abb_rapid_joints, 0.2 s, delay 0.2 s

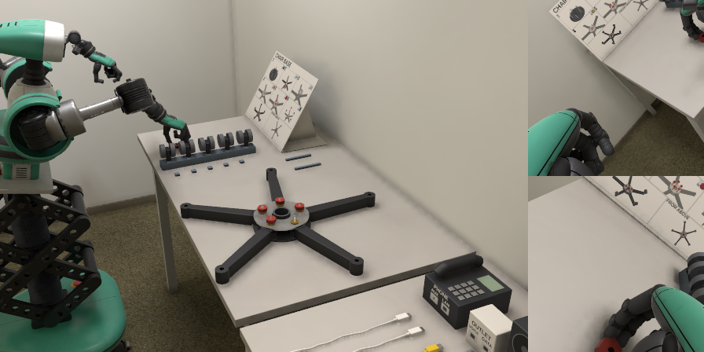R joints 115 -1 -115 86 64 -67 101, 541 122 19, 0 2 -100, 100 -4 0, 22, tips 15 26 124, 23 63 125, 6 63 125, -9 40 58, -21 40 53. L joints 111 123 -80 124 104 -69 -14, 356 462 182, 1 1 -100, -97 26 -1, 21, tips 17 -22 107, 17 -72 108, 7 -44 75, -9 -40 66, -22 -39 60. Torso joints 165. Base. Camera 118 -1948 954, 31 83 -46, 93 -36 -3
T_ROB_R: MoveAbsJ [114.6,-1.0,-115.0,86.1,63.7,-66.6,101.3], vmax, fine, tool0;
T_ROB_R: g_MoveTo 22.1;
T_ROB_R: Set_thumb [15.2,25.8,124.0];
T_ROB_R: Set_index [23.2,62.9,125.0];
T_ROB_R: Set_middle [5.6,62.9,124.7];
T_ROB_R: Set_ring [-9.4,40.2,58.3];
T_ROB_R: Set_little [-21.0,39.8,52.7];
T_ROB_L: MoveAbsJ [110.6,122.9,-79.5,124.2,104.1,-69.2,-13.7], vmax, fine, tool0;
T_ROB_L: g_MoveTo 21.0;
T_ROB_L: Set_thumb [17.0,-21.8,106.8];
T_ROB_L: Set_index [16.9,-71.6,107.9];
T_ROB_L: Set_middle [6.6,-44.0,74.8];
T_ROB_L: Set_ring [-9.5,-40.3,65.7];
T_ROB_L: Set_little [-21.6,-39.1,59.8];
Set_torso [165.3];
Set_base [0.0,0.0,0.0];

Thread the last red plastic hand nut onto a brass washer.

T_ROB_R: MoveAbsJ [115.5,-0.5,-114.0,86.6,64.6,-67.4,100.4], vmax, fine, tool0;
T_ROB_R: g_MoveTo 7.2;
T_ROB_R: Set_thumb [16.1,38.8,121.0];
T_ROB_R: Set_index [22.4,57.5,123.2];
T_ROB_R: Set_middle [5.4,56.5,122.3];
T_ROB_R: Set_ring [-9.9,41.3,57.2];
T_ROB_R: Set_little [-20.8,40.4,52.0];
T_ROB_L: Set_thumb [16.5,-22.4,107.2];
T_ROB_L: Set_index [16.7,-71.0,107.7];
T_ROB_L: Set_middle [6.0,-43.7,74.5];
T_ROB_L: Set_ring [-9.5,-39.6,65.4];
T_ROB_L: Set_little [-21.3,-39.2,59.2];
